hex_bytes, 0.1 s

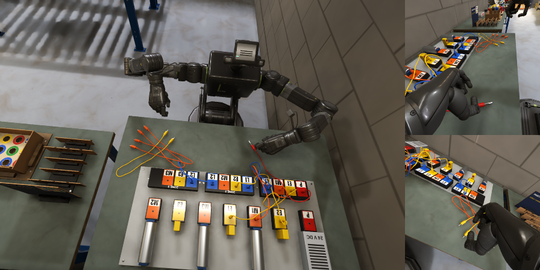R -104 757 530, 26 97 -2, -7 0 -100, 12, tips 18 27 106, 17 66 108, 7 43 74, -10 40 66, -21 39 59. L 343 821 412, -27 88 39, 82 0 57, 12, tips 17 -28 106, 17 -66 108, 6 -43 74, -10 -41 66, -21 -39 59. Base. Camera 1742, 7 88 47, 100 -8 0

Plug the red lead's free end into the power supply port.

800800800800800800DD980080080080080080080080080080080080080080080079381D8BC7C4817865E02800800800800800800800800800800800800800800800800800800
